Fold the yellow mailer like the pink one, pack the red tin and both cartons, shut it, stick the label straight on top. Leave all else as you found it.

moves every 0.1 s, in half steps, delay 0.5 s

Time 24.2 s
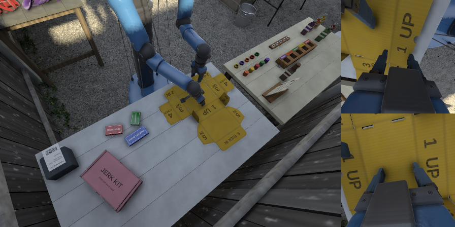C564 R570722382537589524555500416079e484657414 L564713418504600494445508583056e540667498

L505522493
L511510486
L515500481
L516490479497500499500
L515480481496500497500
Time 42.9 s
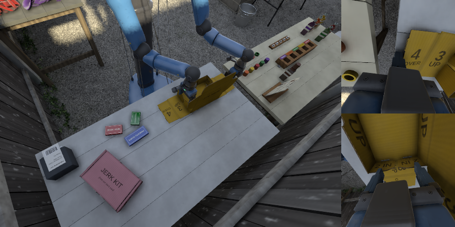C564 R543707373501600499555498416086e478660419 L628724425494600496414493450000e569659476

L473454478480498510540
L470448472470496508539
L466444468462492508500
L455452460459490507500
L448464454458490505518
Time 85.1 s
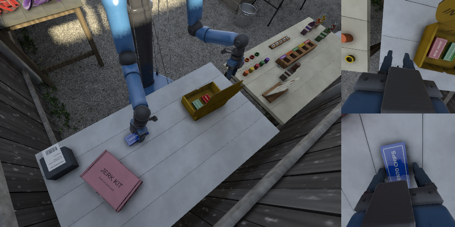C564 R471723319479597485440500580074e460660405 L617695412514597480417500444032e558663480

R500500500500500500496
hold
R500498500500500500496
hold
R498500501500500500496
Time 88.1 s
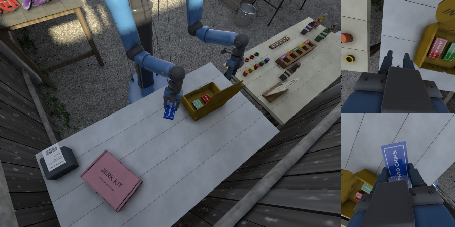C564 R525697354496597475401499514057e470663421 L617695412514597480417500444032e558663480

R595500538499464498500
R593500538499464498500
R589500538500466500500
R582500535502470499500
R560500526501478497500
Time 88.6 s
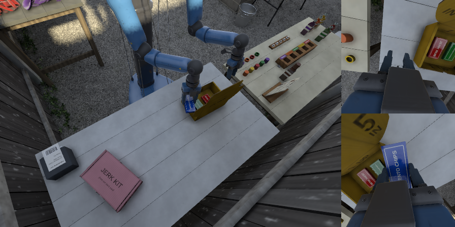C564 R549698364504597475401500483057e479660420 L617695412514597480417500444032e558663480

R534500514499486498500
R514498506
R504498503
hold
hold
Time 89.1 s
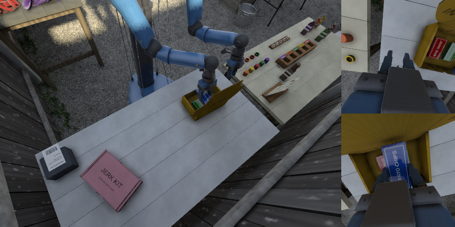C564 R573698374512597477412500453057e493654419 L617695412514597480417500444032e558663480

R500512500
R500526500
R498548501500498500500
R498564501
R500562500
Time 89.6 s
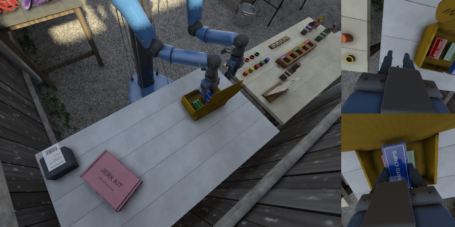C564 R576698375513597477414500450057e495652420 L617695412514597480417500444032e558663480

R500550500
R500536500
R500524500500500500511
R500510500
hold
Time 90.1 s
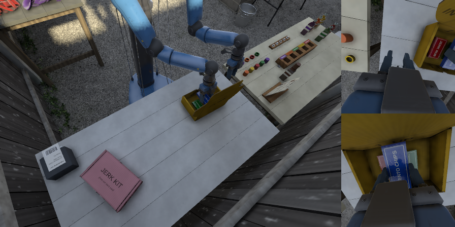C564 R576712375513597478414500449057e495653420 L617695412514597480417500444032e558663480

hold
R498496501 L500500500500502500518
R498486501 L501500497498508501500
R500468500 L500500496496516502500
R500440500 L501498493494532501500
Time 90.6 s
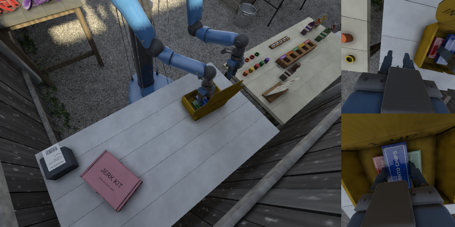C564 R576718375513597478414500449068e495652420 L617695412514597480417500444032e558663480

R497418499500498500496 L500498491489544501500
R483422493500484496500 L500500491488552504500
R467438483498468492500 L499500489488556504500
R453466472497456490500 L499498489487556502500
R444488468497446490496 L497498490487556502500
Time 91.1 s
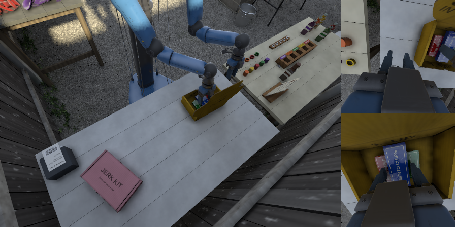C564 R576712375513597478414500449068e495653420 L617695411511597477412498452038e558663480

R440498470496442488500 L499498489487556504500
R443500470496442487496 L500500491487556504500
R444500472496440488500 L499500494487556502500
R445498474496440488496 L499498494487556502500
R445496474496442487500 L499498494487556502500
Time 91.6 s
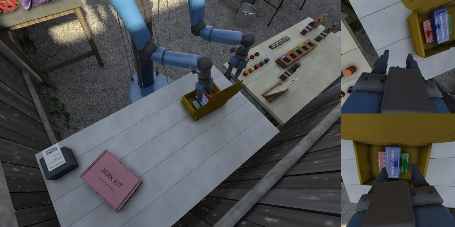C564 R566696370527595483435505424060e483658419 L617695408491593464401493508050e563661479

R443498475496442488500 L499498494487556502500
R440498474496440488500 L500500496488554504500
R440498474496440488500 L500500496490548503500
R440496474496444488500 L501498497492536502500
R443496475496448488500 L499498498494522501500
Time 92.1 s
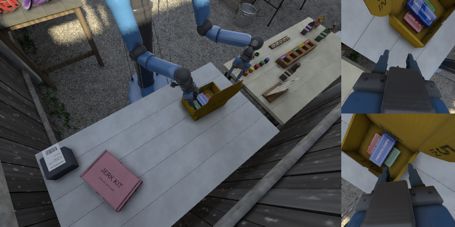C564 R552696363543590498482507402052e472662418 L617695406470588463416494554050e571658476

R455498482498462492500 L500498500497510499500
R472498489498476496500 L500498500
R487500496499488498500 L501500502500500500500
hold
hold
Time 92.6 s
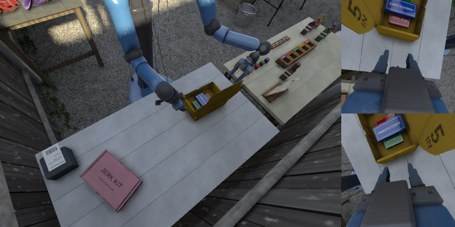C564 R534695355548585523541502409052e467660410 L617695405453584472448500585050e580651469

hold
R500498500 L498498501
R498488501e500492500 L498488501e500490500
R498472501e500474500 L500472500e500474500
R500460500e500462500 L500458500e500460500
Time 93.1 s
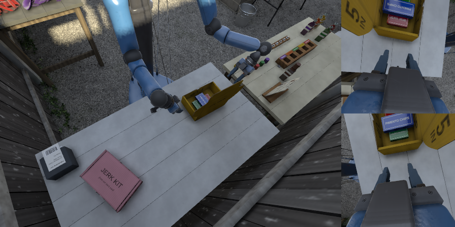C564 R530695353547584528551500414052e466660407 L617695405453584472449500586050e581651469

R501454502e500458500 L498454501e500458500
R501458502e500460500 L498460501e500458500
R500472500e498466501 L500472500e500466500
hold
hold
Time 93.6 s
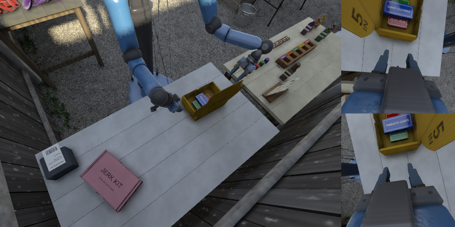C564 R530691353547584528551500414052e466657407 L617691405453584472449500586050e581649469

hold
R500496500
hold
R500498500 L501496497
R504498491 L506496490
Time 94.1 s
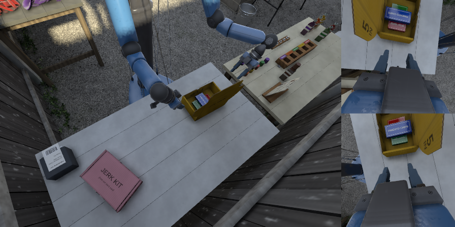C564 R530683354547584528551500414052e466648407 L617683405453584472449500586050e581640469

R513494478 L513494478
R525490456 L524492459
R537488439 L535488440
R541488435 L540488433
R537488439498498501500 L538488438
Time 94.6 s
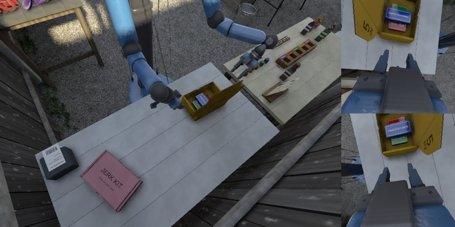C564 R530683353547584528551500414052e467648407 L617683404453584472449500586050e581639469

R525488456 L528490457
R514490475 L514492475
L504494491
R500498500
hold
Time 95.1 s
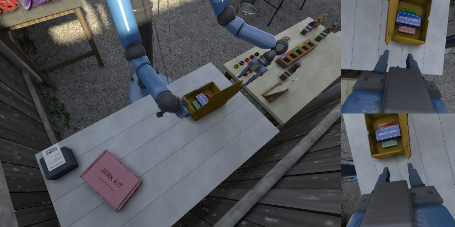C564 R539681339547584528551501414052e473640395 L626681390453584472449500586050e590628459

hold
R508500503498500501494 L493502495501500497495
R518500509497500504500 L480500487503500496500
R528498515496500506500 L468500480504500496500
R535498521497502508500 L461498475505500493500
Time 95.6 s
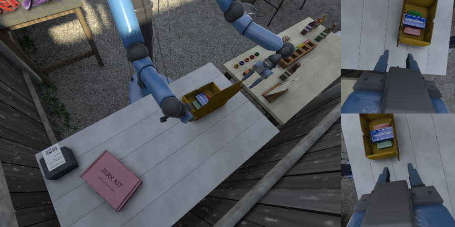C564 R542679334546584528552500414052e477635388 L629679386453584472449500586050e596619453

R538498521496502511500 L458498474507502492500
R538500521496500511500 L458500474507502492500
R530500516497500508500 L467500479505500493500
R519500511498500505460 L477500485504500496460
R510498506499500503460 L489498492502500499460
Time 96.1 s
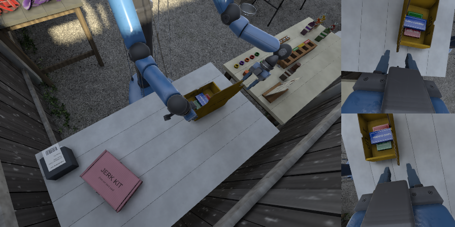C564 R547679337544586526551500414046e479635389 L624679382456586474449500586045e592621452

R504498503500500500460 L496498497500500500469
R500498500500500500460
hold
hold
hold
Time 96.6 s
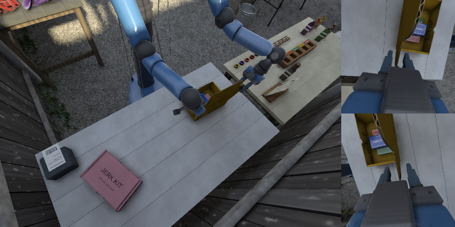C564 R555679341537590524551502414042e486633391 L615679376461590480450498586017e585625448

hold
R498500501 L500500500500498500500
R497500504499508498500 L499500503500492500500
R496500506499518498500 L496500504499482498500
R496500509497532499500 L494500510499468498500
R494500514496544497500 L491500513497456499500
R494500519496550497500 L487500515496450497500
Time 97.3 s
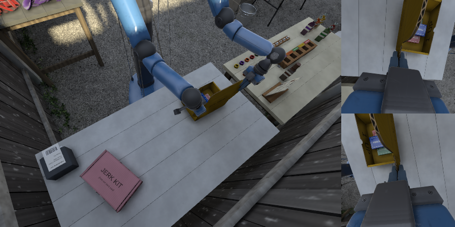C564 R555679341537590524551502414007e486633391 L615679376461590479449498586006e585625448

R495500521496552497500 L485500514495448498500
R496502520496552496500 L484502513495448498500
R496502520495552494500 L484502513492448497500
R497504521494552492500 L481502512490448498500
R499504521494552492500 L481504512490448498500
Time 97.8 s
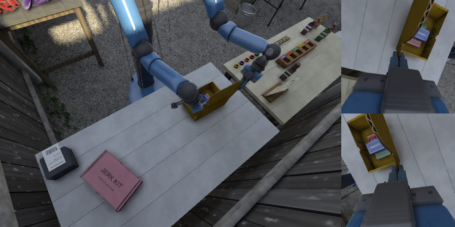C564 R554679343542590513530500405007e481640398 L614679378468590470431500572006e579633455

R499504521495550489500 L480504510488450499500
R500506522494550487500 L480506510487450500500
R502506521493550486500 L480508510485450501500
R502508521492548484500 L480508510483452502500
R502508521492548484500 L479510508481452503500
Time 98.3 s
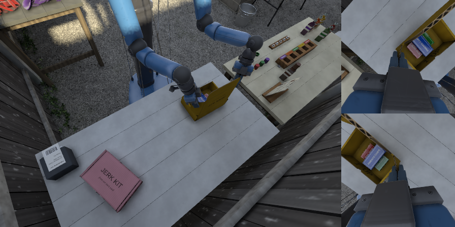C564 R553680349546587482475494403006e472650417 L609680382493587451403506525006e562648472

R502510521493548481500 L479510508480452501500
R500512522491546478500 L479514511476456501500
R499516525487542475500 L479518513471458501500
R496520527481536471500 L479522517467464496500
R493524526476528470500 L481528521462472492500
